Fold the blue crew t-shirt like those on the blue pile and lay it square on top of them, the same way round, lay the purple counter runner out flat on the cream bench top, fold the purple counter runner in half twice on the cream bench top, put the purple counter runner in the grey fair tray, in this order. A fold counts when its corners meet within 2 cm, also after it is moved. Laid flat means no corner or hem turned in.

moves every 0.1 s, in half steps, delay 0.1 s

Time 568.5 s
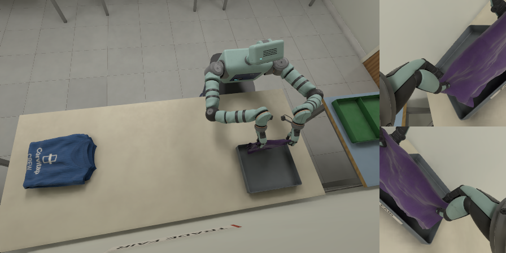C566 R620759340500600497522497403001t514536602i517549605m504550604e554753385 L666759344500600498492502600000t513466604i516454606m504454604e717741415

R498498504 L500498502
R500498500 L500500500
R500502496 L500502496
R500504492 L500504492
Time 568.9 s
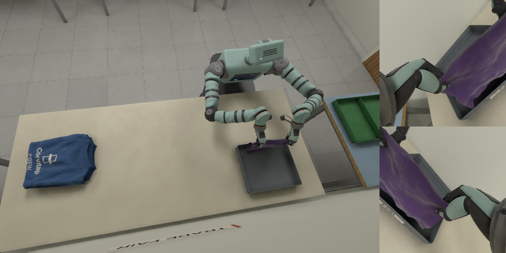C566 R621760340501600497522497403001t514536602i517549605m504550604e553754385 L666760344500600497492503600000t513466604i516454606m504454604e717741415

R502506488 L500506490
R502508482 L502508486
R502508478 L502508484
R502508478 L502508482
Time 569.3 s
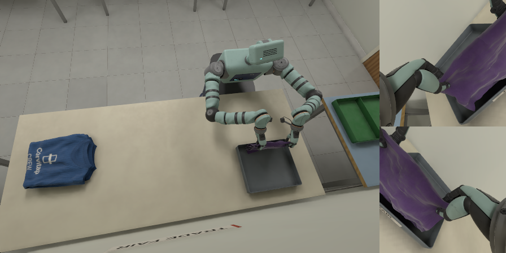C566 R621762337501600497522497403001t514536602i517549605m504550604e555755385 L666762340500600497492503600000t513466604i516454606m504454604e715743414

R502506478498500500500 L502506482
R504504476 L502504480
R504502474 L502502480
R502502476 L502502480
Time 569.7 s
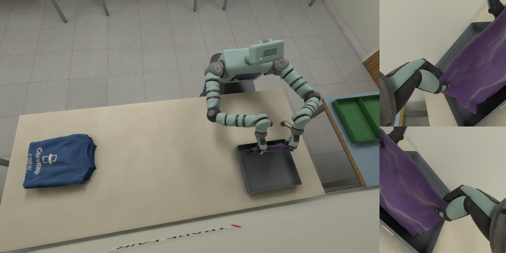C566 R622764331501600497522497403001t514536602i517549605m504550604e558755385 L667764336500600497492503600000t513466604i516454606m504454604e713744412

R502502476 L502502480
R502504476 L502504480
R502504476 L502504480498500498500
R504506478498500500500 L502506480
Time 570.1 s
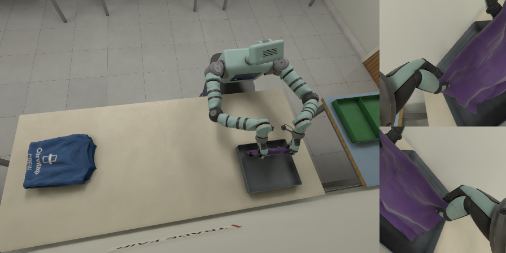C566 R623766324501600497522497403001t514536602i517549605m504550604e561755385 L668766330500600497492503600000t513466604i516454606m504454604e710745411

R504508478496500500500 L504508480496500500500
R502512478 L504510480
R502512480496500498500 L502512482
R500506490 L500506490
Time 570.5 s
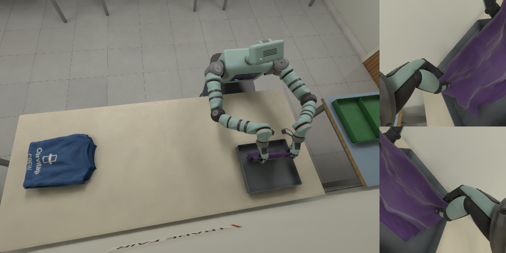C566 R624769319501600495522495403001t514536602i517549605m504550604e563755385 L669768325500600496492504600000t513466604i516454606m504454604e707747409

L498500500498500500500
hold
L500496504
hold
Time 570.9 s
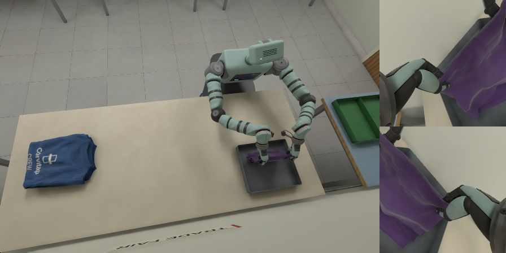C566 R624769318501600494522494403001t514536602i517549605m504550604e563755385 L669769324500600495492505600000t513466604i516454606m504454604e707747409

hold
hold
R500504494 L500502494
R502510484498500500500 L502510484498500500500
R502514480 L502516480496500500500
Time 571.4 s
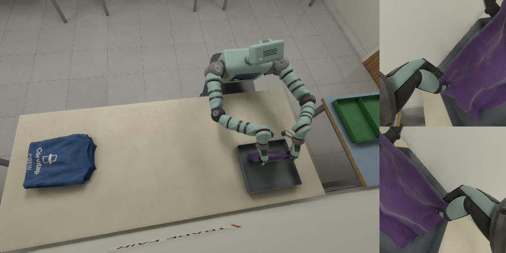C566 R624770317501600494522494403001t514536602i517549605m504550604e563755385 L669770323500600495492505600000t513466604i516454606m504454604e707748409

R502516480496500500500 L504516482
R502514482 L502514482496500500500
R502514484496500498500 L502514482
R502516484494500498500 L502516484496500498500
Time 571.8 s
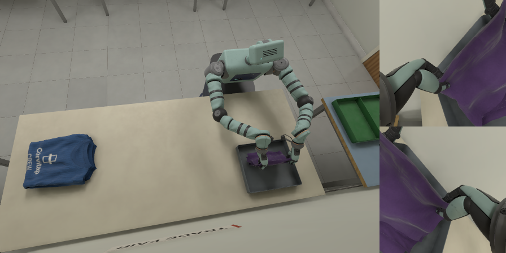C566 R625775311501600492522492403001t514536602i517549605m504550604e566756385 L670775318500600492492508599000t513466604i516454606m504454604e703750408

R500518482 L500516484494500498500
R500516482496500498500 L502516484494500500500
R502516484494500498500 L502518486496500500500
R502518486 L502518488496500500500
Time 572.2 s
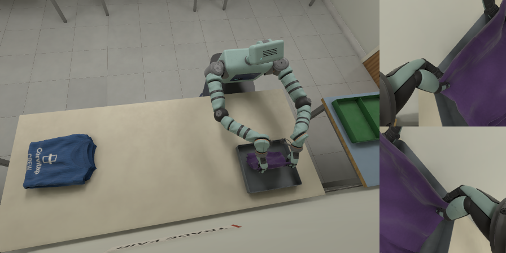C566 R626778307502599490522489403001t514536602i517549605m504550604e568756385 L670778314501599490492510599000t513466604i516453606m504454604e702752407

R500518486496502500500 L502518488494500500500
R500518488494500498500 L502520488
R502520490494500498500 L502520488496500500500
R500522490 L500520490494500500500
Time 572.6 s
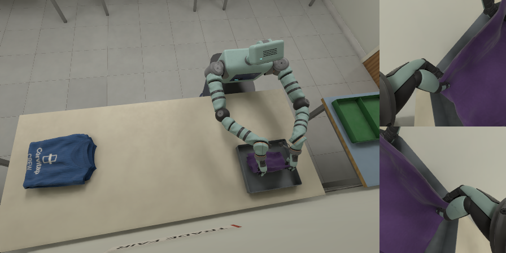C566 R626784302503599486522485404001t514536602i517549605m504550604e570758386 L671784310501599487492513599000t513466604i516453606m504454604e699755406

R500520490496500500500 L500520490494500498500
R500520490494500498500 L500522492494500498500
R500522492494500498500 L500522494494500500500
R500520496494500500500 L500518496496500500500
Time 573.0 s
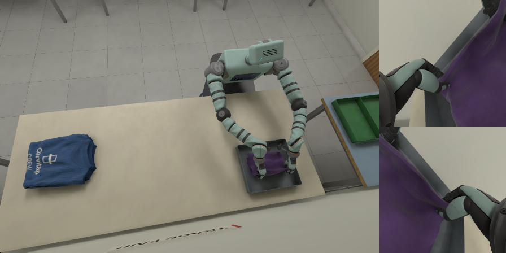C566 R627790299504598483522482404001t514536602i517549605m504550604e573759387 L671790307502598482492518598000t513466604i516453606m504454604e698758406

R500514498 L500514498496500500500
R498508500496500498500 L500510500496500500500
R498504502 L500508502
R498502502
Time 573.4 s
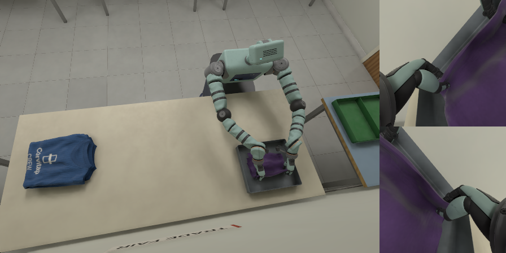C566 R627793298504598480522480405001t514536602i517549605m504550604e573760387 L671793306501598480492520598000t513466604i516453606m504454604e697759406

L502500504
hold
hold
R498496502t501512495i500487495 Lt502481491
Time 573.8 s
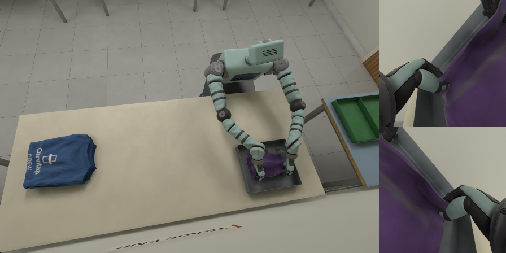C566 R627794297504598480522479405001t514536602i517549605m504550605e573761387 L671793305501598480492520598000t513465604i516453606m504454604e697759407

R500496500498500500500t501511496i500488495m500496498 L500496500498500500500t502486494i500512495m500503498
R500494500t500506498i500491497m500497499 Lt500498499i501502498m500498500
R500494502498500500500t499497501i499498499m499500500 L500496500498500500500t500504501i501498500m500497501
R500496502t499488502i499506500m500505501 L500494500t500511501i501492500m500492501
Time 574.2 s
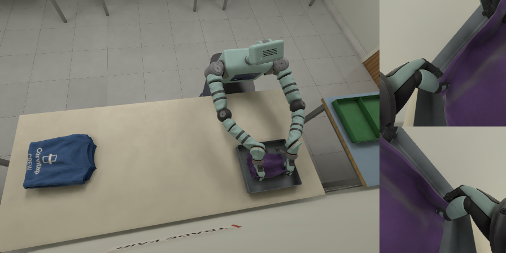C566 R627793297504598479522479405001t514536602i518549605m504550605e574760387 L672793305501598479492521597000t513466604i517453606m504453604e697759406

R498496500498500498500t499490502i499504500m500502501 L500494500496500500500t499508501i501496500m500497501
R498494500t499486501i500509500m500507500 L500494500t500509500i500493500m500494500
R498494502498500500500t500496500i500502500m500502500 L500496500t500502500i500499500m500499500
R500496502496500500500t500493500i500506500m500506500 L500494500498500498500t500506500i500494500m500494500
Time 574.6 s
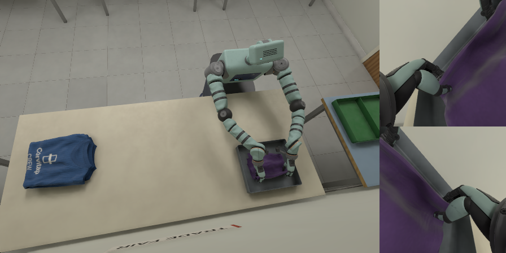C566 R628793295505597478522477405020t513523604i517555605m503555605e575759387 L672793304501597477492523597017t513476605i518446605m504446605e697759406

R498496502t500498500i500502500m500502500 Lt500501500i500498500m500498500
R498496502498500500500t500493500i500507500m500507500 L498494502498500500500t500506500i500493500m500493500
R498494502498500500500t500498500i500502500m500502500 L498494500t500502500i500499500m500498500
R498494502t500493500i500506500m500506500 L500496500498500500500t500507500i500494500m500494500
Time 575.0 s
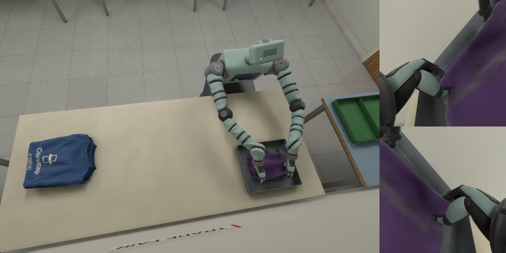C566 R628793295505597476522475405027t513520604i517559605m503559605e575759387 L672793303502597476492524597024t513479605i518442606m504442605e696759406

R498494502498500498500t500497500i500502500m500502500 L500494500496500500500t500502500i500499500m500499500
R498490502t500493500i500507500m500507500 L500490502t500506500i500494500m500494500
R498484504498500500500t500498500i500502500m500502500 L498484502t500501500i500499500m500499500
R498474506t500494500i500506500m500506500 L498476504498500500500t500506500i500494500m500494500
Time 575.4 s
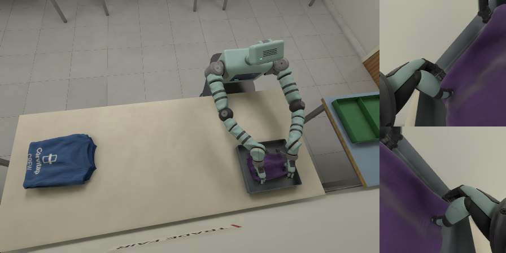C566 R628792294506597475521474406038t512514604i518564605m503565605e576758387 L672792302502597475492526596033t513484605i518438606m504438605e696759406

R498468506498500500500t500498500i500502500m500502500 L500470506t500502500i500499500m500499500
R498464510500500500500t500496500i500504500m500504500 L500464508500500500500t500505500i500496500m500496500
R496460516504500500500 L498460512504500500500t500503500
R494460520506500502500 L496460518506500500500
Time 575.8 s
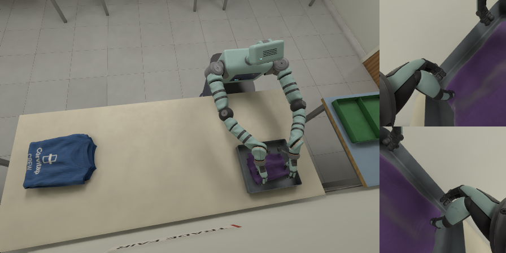C566 R628785294505597475521474406047t512510604i518570605m503570605e575756387 L672786303502597474492526596043t512488605i518433606m504433606e697756406

R494462524508500502500 L496462522508500500500
R496470530508500502500 L496470526508500500500
R494478536508500502500i500499500m500499500 L494478532508500500500
R492486540508500502500 L494486536508500502500
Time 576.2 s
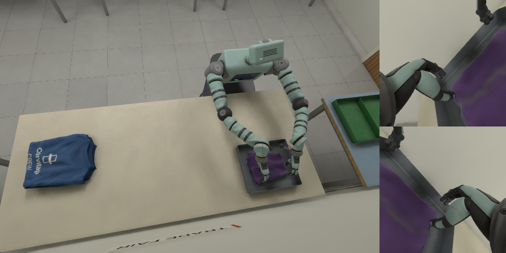C566 R627779299504598480522480405050t512508604i518571605m503571605e571755386 L671779307502598480492520598046t512490605i518432606m504432606e700753407

R492492542508500502500 L494490540510500502500t500499500m500501500e516494506
R494494544510500502500t500501500 L494494542510500500500
R494496544510500502500e482506500 L494494542508500500500
R494496544508500500500 L494494542508500500500i500501500
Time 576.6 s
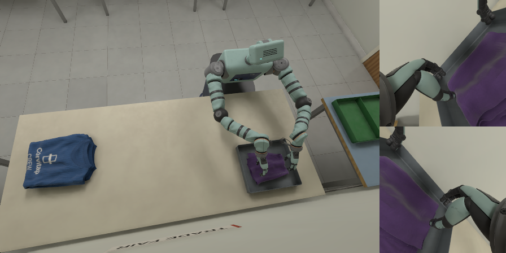C566 R626777308503599486522486403049t512508604i518570605m503570605e566758386 L670778316501599486492514599045t512489605i518432606m504432606e705753409

R492496544508500502500m500499500 L494494540510500500500
R492494542510500502500 L492494540510500502500
R492494542510500502500t500502500i500499500 L494494542508500502500m500501500
R494494542508500502500t500501500 L494494542508500500500t500499500
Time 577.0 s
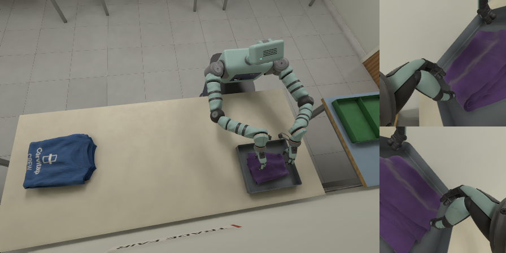C566 R624777316502600491522491403048t512509604i518570605m503569606e562760386 L669777323501600492492508599044t512489605i518432606m504432606e708753410

R494494542508500502500 L494494540510500500500i500501500
R494496538508500502500 L494496536508500500500
R494496532508500500500 L494496530506500500500
R496496524 L496496524506500502500
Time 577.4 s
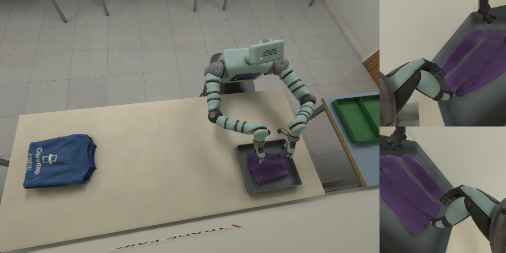C566 R623777325500600497522497403047t512510604i518569605m503569606e559762386 L668777332500600497492503600043t512488605i518433606m504433606e712752412

R498496518504500502500 L496496518
R498496510 L498496510502500500500
hold
hold
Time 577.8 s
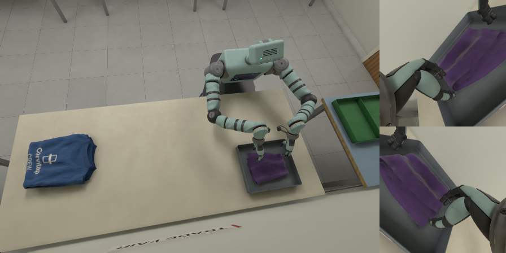C566 R622777328499600500522500402047t512510604i518569605m503569606e558763386 L667777336500600500492500600042t512488605i518433606m504433606e713752413

hold
R500496504
Rt500503500i500497500m500497500
R500498504500502500500t500505500m500498500 L504494502500502500500
R498502502500506500500t500502500i500498500m500498500 L508492504500504500500
R498508502498512500500t500502500i500498500m500498500 L516490506500506500500
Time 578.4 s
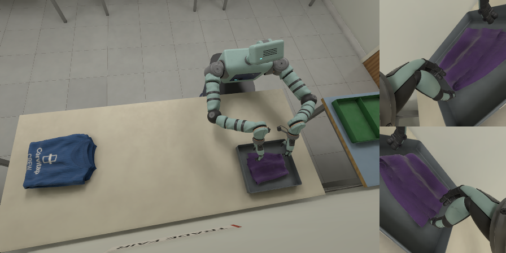C566 R623777329499600500521500402043t513512604i518567605m503567606e559763386 L667776335500600500492500600042t512488605i518433606m504433606e714752413

R500512504498516500500t501508499i500494499m500496499 L522488506500506500500
R500512504500516500500t500504500i500495500m500495500 L524486506500508500500
R500514504500518500500t500504500m500498500 L524486506500508500500
R500514504500518500500t500510498i500493499m500495499 L522486506500508500500
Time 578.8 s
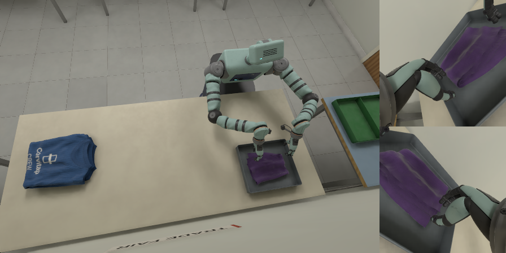C566 R623780329499600500509500400032t513518604i517562605m503563605e560764386 L673774336500600501498499600042t512488605i518433606m504433606e718751416

R500514504500518500500t500501500i500499500m500499500 L522486506500508500500
R500514504498518500500t500497500m500499500 L522488506500508500500
R500514504498518500500t500495501i500503501 L524488506500506500500
R498514504500518500500 L524486506500506500500
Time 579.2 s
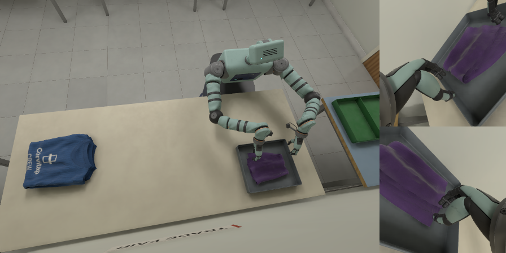C566 R623784329499600499495499400029t513519604i517560605m503561605e563766387 L678772337500600501504499600042t512488605i518433606m504433606e721751418

R498512504500518500500 L522486506500508500500
R500512504500518500500 L518490504
R500514504500518500500 L510492504500504500500
R498520504500514500500 L504494502
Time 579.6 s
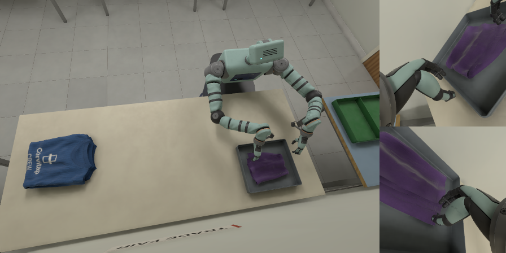C566 R623788329500600500481500402031t513518604i517561606m503561605e566768388 L683771338500600501508499600042t512488605i518433606m504433606e723750420

R498526504498508500500
R500524504500504500500
R498518504
R498510502
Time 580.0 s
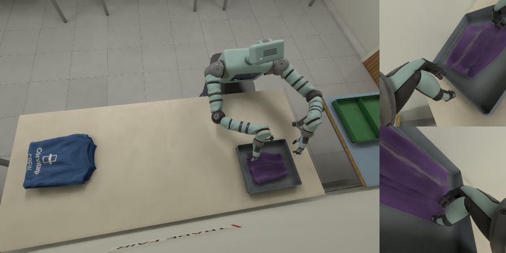C566 R623794329499600500476500403031t513518604i517561606m503561605e566770389 L683770338499600501509499600042t512488605i518433606m504433606e723750420

R498504502
R498502504
Rt500502500i500499500m500499500
R498502504t500506499i500495499
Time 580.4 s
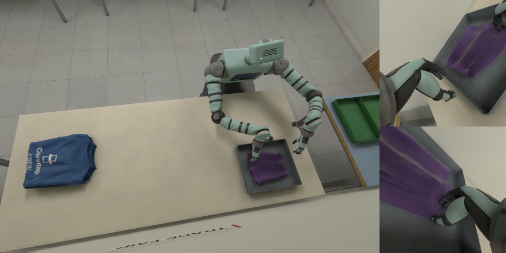C566 R623795329499600499476499403031t513518604i517561605m503561605e566771389 L683770338499600501509499600042t512488605i518433606m504433606e723750420

Rt501512497i500491498m500496499
R500502506t501519495i500486496m500494498
R500500508t501517495i500487497m500493499
R500500508t501513496i500490497m500494499
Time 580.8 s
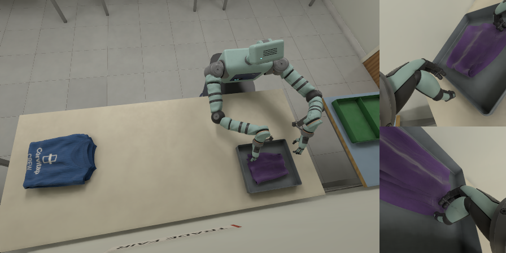C566 R623795330499600499476499403015t513529602i517555604m503558604e566771389 L683770338499600501509499600042t512488605i518433606m504433606e723751420

R498498508i500493498m500496499
R498498508t501506498i500493498m500496499
R500498508i499494499m500496500
Rt501505498
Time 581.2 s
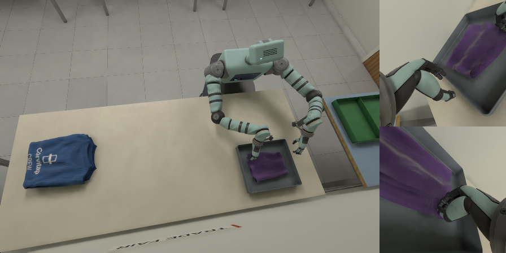C566 R624795331499600500476499403000t514539599i518547602m503551602e566772389 L683770338499600501509499600042t512488605i518433606m504433606e723750420

R498498508t499489505i500504503m500501503
R498498508t499493504i500504502m500503502
Rt500501501i500498500m500500501
R498500504t500495502i501502501m500500501
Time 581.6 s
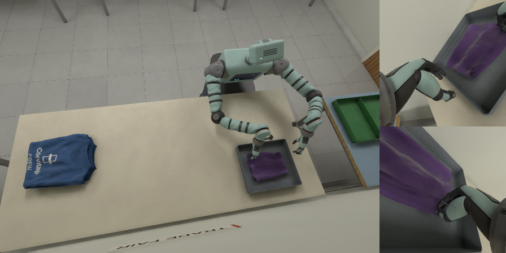C566 R624795332499600499476499403005t513533603i517549604m503551605e566772389 L683770338499600501509499600042t512488605i518433606m504433606e723750420

R498500504m500499501
Ri501503501
Ri500503501
Ri500503501
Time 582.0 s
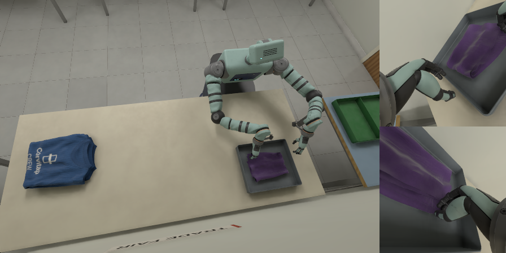C566 R624795332499600499476499403008t513529604i518549605m503551605e566772389 L683770338499600501509499600042t512488605i518433606m504433606e723750420

R498500502508500496500i500503501e502490496 L498496502
R498500500518500494500i500503501
R498498500522500494500i500503501
R498498502520500494500m500499500
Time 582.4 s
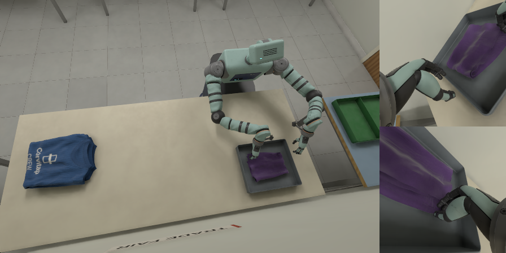C566 R624795332502600508476508403009t513528605i518550605m503551605e567769388 L683770338500600501509499600042t512488605i518433606m504433606e723750420

R498500504512500496500
R498500508
R500500512502500500500m500499500
R500502512
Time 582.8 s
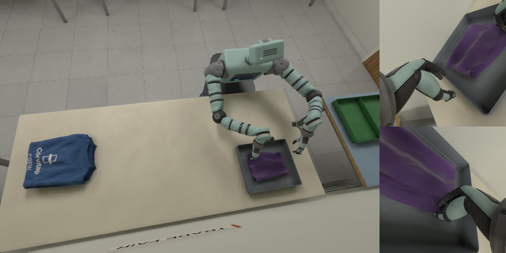C566 R624794332504599515476515404010t513528605i518553606m503550605e568769388 L683770338499600501509499600042t512488605i518433606m504433606e723750420

R502502512
R502502514i500498499
R502504514i500497499m500501500
R502504514i500496499
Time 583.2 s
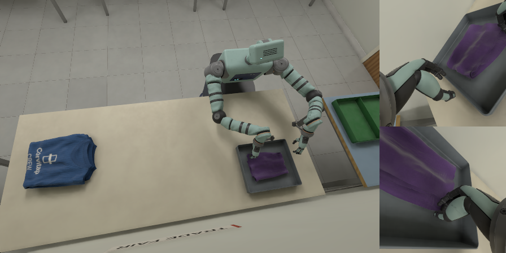C566 R624794334504599515476515404011t513528605i518554606m503550605e567769388 L683770338500600501509499600042t512488605i518433606m504433606e723750420

R500502514i500496499
R500502512
hold
hold
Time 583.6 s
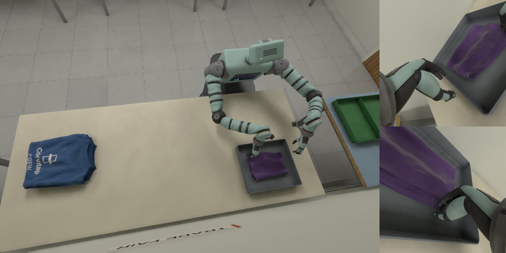C566 R625794336504599515476515404010t513528605i518551605m503550605e567770389 L683770338499600501509499600042t512488605i518433606m504433606e723750420

R500500504i500498500
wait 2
R500496504
R498490504t500498500i500501500m500503500
R498484502498500500500i500502500
R498480498496500500500t500498500i500503500
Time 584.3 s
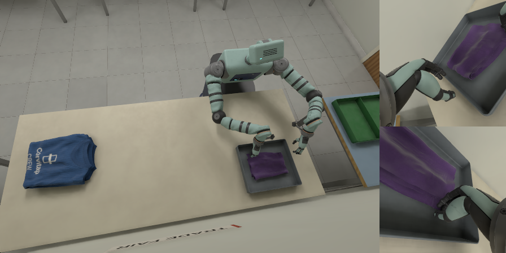C566 R625794336503599515476516404011t513527605i518550605m503552605e567770389 L683770338499600501509499600042t512488605i518433606m504433606e723750420

R496484494494498502500t500497500i500504500m500503500
R494490492492498502500m500501500
R494494490492498502500t500496500i500505500m500504500
R494494490492498502500t500498500i500502500m500502500
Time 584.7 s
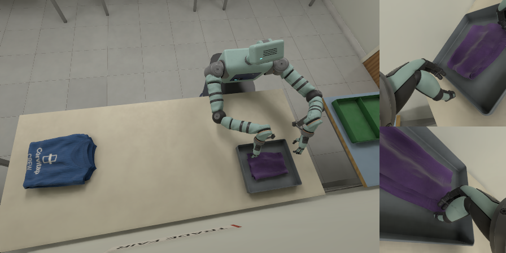C566 R624791334502599511477511403017t513525605i518554605m503554605e567769388 L683770338499600501509499600042t512488605i518433606m504433606e723750420

R494492490490498502500t500495500i500505500m500505500
R494494490490498502500t500498500i500502500m500502500
R496496492492498502500t500495500i500504500m500504500
R496498492492498502500i500503500
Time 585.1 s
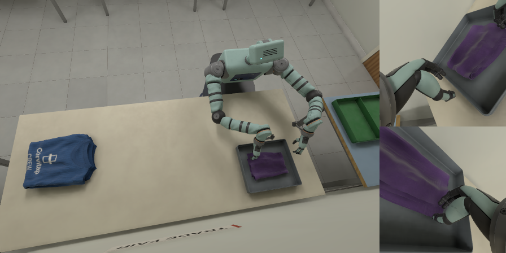C566 R623791331500600504478504402025t513521605i518558605m503559605e566768388 L683770338499600501509499600042t512488605i518433606m504433606e723750420

R496504496492498502500
R498512500492500500500
R498514502494500500500
R498510502
